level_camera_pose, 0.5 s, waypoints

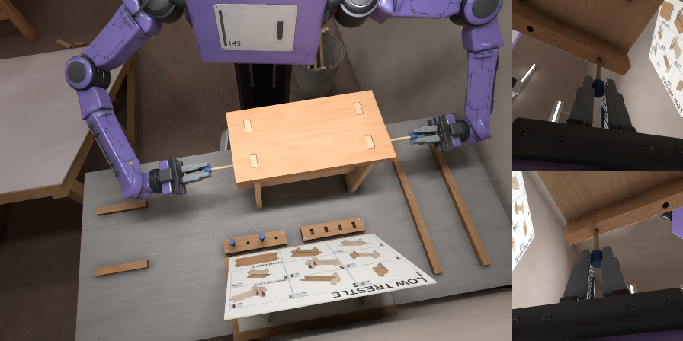R -166 779 331, 97 -21 12, -16 -18 97, 16. L 409 779 424, -95 -22 -21, 15 26 -95, 16. Base. Camera 1031, -4 92 39, 100 4 0
R458695333597479512484482597016 L602695356405478479515526405016 B500500500

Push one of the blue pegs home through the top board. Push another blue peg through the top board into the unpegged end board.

R465695334597479512484482597000 L595695355405478479515526405000
